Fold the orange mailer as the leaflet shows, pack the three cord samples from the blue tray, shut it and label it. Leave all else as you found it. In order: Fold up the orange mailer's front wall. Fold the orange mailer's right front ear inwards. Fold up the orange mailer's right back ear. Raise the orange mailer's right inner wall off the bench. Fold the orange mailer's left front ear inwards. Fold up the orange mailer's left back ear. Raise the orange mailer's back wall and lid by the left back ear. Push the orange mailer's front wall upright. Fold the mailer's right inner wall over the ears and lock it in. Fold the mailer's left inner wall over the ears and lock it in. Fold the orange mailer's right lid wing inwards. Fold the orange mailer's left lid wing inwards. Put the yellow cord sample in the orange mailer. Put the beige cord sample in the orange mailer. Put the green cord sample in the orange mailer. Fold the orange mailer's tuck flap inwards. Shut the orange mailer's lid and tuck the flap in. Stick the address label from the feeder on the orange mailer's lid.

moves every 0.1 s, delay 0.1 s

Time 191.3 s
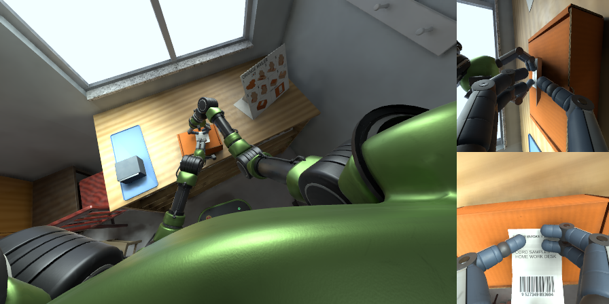C566 R457697368498600502595501532019t500482629i512518631m488518631e521641300 L464685344506538592502592461012t500515645i512485647m488485646e438653217

hold
Rt500493504 L502499494
hold
hold
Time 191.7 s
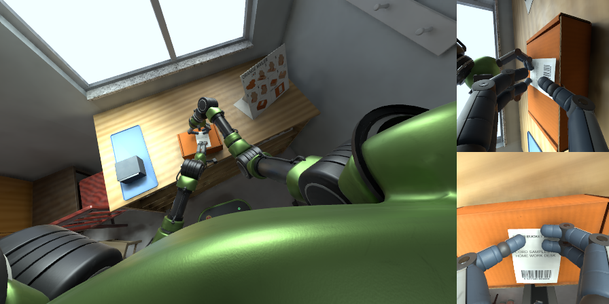C566 R457697368498600502595501532019t500482629i512518631m488518631e521641300 L466685340506538592502592462014t500516645i512485647m488485646e437653213

hold
R501496497503500500500 L487491480
R503487494505500501500t500493505 L472482462
R507485479505500501500t500493504 L453477454
R511488465t500499501 L441476457
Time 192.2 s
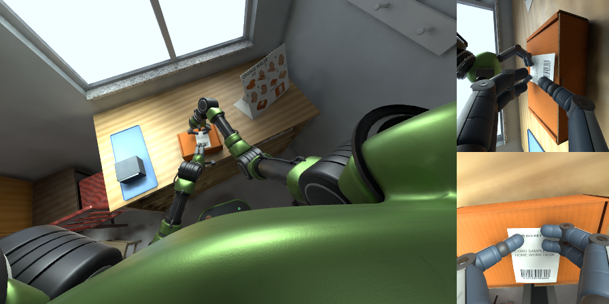C566 R457695367498600505595501532025t500476633i512518631m488518631e523643295 L460682332506539592502592461014t500516645i512485647m488485646e435650201

R511499465501500500500t500504497 L435478463
R509508477499500499500t500506496 L436480468501499500500
R505514490498500499500 L454486479
R502514497
